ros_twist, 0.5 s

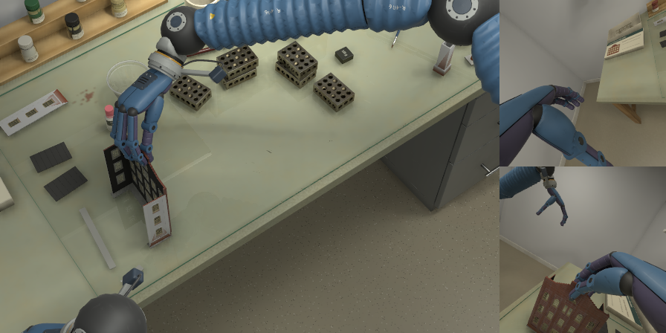R 909 -397 179, -3 54 -84, 62 67 41, 0, tips 16 34 144, 23 50 143, 6 47 142, -11 46 137. L 908 33 262, 0 0 -100, -100 0 0, 116, tips 15 27 139, 23 -111 142, 6 -111 142, -10 -112 137. Camera 570 402 1410, 10 -54 -83, -99 -17 -1

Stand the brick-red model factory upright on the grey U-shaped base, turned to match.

right_twist: {linear: {x: 0.008, y: 0.008, z: 0.009}, angular: {x: -0.04, y: 0.05, z: 0.00}}
right_gripper: {position: 0.000}
right_thumb: {thumb_x: 0.000, thumb_y: 0.000, thumb_z: 0.000}
right_index: {index_x: 0.000, index_y: 0.000, index_z: 0.000}
right_middle: {middle_x: 0.000, middle_y: 0.000, middle_z: 0.000}
right_ring: {ring_x: 0.000, ring_y: 0.000, ring_z: 0.000}
left_twist: {linear: {x: 0.001, y: 0.000, z: -0.001}, angular: {x: 0.00, y: 0.00, z: 0.00}}
left_gripper: {position: 0.116}
left_thumb: {thumb_x: 0.000, thumb_y: 0.000, thumb_z: 0.000}
left_index: {index_x: 0.000, index_y: 0.000, index_z: 0.000}
left_middle: {middle_x: 0.000, middle_y: 0.000, middle_z: 0.000}
left_ring: {ring_x: 0.000, ring_y: 0.000, ring_z: 0.000}
